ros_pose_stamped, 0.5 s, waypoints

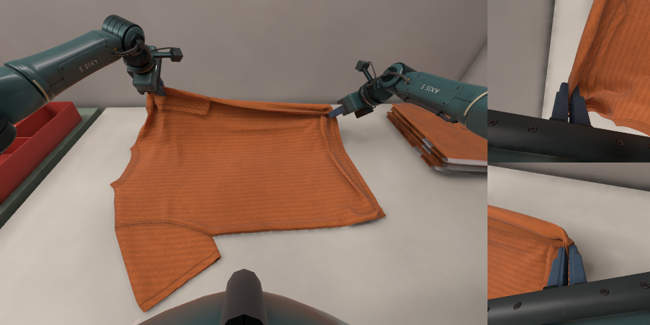R 735 -293 880, 56 35 -75, 53 -85 0, 4. L 731 246 959, 57 0 -82, -82 1 -57, 4. Base. Head 0 43. Camera 112 0 1243, 73 0 -68, 0 -100 0
right_pose: {position: {x: 0.7353, y: -0.2935, z: 0.8801}, orientation: {x: -0.900, y: -0.259, z: -0.336, w: 0.097}}
right_gripper: {position: 0.0043}
left_pose: {position: {x: 0.7313, y: 0.2456, z: 0.9590}, orientation: {x: -0.671, y: 0.678, z: -0.210, w: 0.215}}
left_gripper: {position: 0.0040}
base: {forward: 0.0000, left: 0.0000, turn_left: 0.000}
head: {pan: 0.001, tilt: 0.750}

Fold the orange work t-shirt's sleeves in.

right_pose: {position: {x: 0.7406, y: -0.2937, z: 0.8530}, orientation: {x: -0.894, y: -0.256, z: -0.353, w: 0.100}}
right_gripper: {position: 0.0026}
left_pose: {position: {x: 0.7455, y: 0.2476, z: 0.9079}, orientation: {x: -0.670, y: 0.677, z: -0.213, w: 0.218}}
left_gripper: {position: 0.0035}
base: {forward: -0.0004, left: 0.0000, turn_left: 0.000}
head: {pan: 0.001, tilt: 0.748}
